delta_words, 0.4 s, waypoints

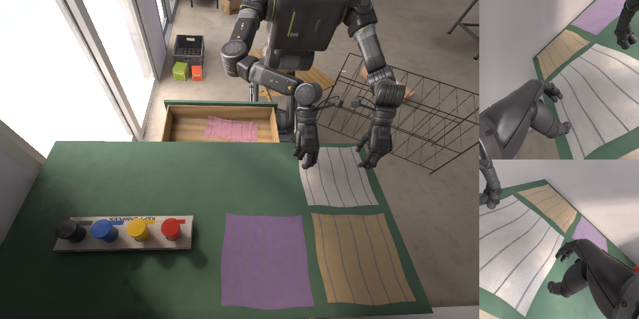R 269 652 452, 2 100 0, 10 0 -100, 52, tips 15 13 125, 24 80 125, 6 80 126, -10 41 66, -21 39 60. L 478 651 460, -2 100 0, 4 0 100, 52, tips 15 -13 124, 24 -80 125, 6 -81 125, -10 -41 66, -22 -39 60. Base. Camera 1529, 5 83 55, 100 -6 0

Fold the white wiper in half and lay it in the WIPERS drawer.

R right 16 down 28 near 35 tipaway 0 close 1t500500500i500500501r500500500l500500500 L right 15 down 28 near 36 tipnear 1 open 1t500501501i500500500m500500500r500500500l501500499 B500500500
